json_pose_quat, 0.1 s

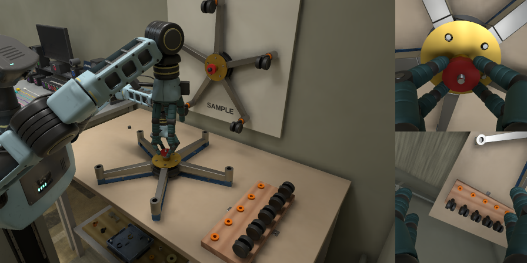R 474 35 398, 0 0 -100, 0 100 0, 112, tips 19 -66 131, 19 66 131, -19 66 131, -19 -66 131. L 357 380 106, 0 0 -100, -96 28 0, 27, tips 19 21 130, 19 -22 131, -19 -22 131, -19 22 131. Base. Camera 639 -575 715, -13 88 -46, 99 15 -1
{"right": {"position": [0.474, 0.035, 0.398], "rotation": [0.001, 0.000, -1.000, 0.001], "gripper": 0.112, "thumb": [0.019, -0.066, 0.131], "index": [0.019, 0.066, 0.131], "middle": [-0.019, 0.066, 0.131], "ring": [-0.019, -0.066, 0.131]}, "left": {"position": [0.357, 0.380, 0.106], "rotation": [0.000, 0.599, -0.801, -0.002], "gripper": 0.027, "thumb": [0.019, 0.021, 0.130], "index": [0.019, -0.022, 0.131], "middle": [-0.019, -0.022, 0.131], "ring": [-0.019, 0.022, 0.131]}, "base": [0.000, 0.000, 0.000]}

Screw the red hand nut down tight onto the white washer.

{"left": {"position": [0.357, 0.380, 0.107], "rotation": [0.001, 0.611, -0.791, -0.002], "gripper": 0.012, "thumb": [0.019, 0.019, 0.130], "index": [0.019, -0.016, 0.129], "middle": [-0.019, -0.016, 0.129], "ring": [-0.019, 0.016, 0.129]}}
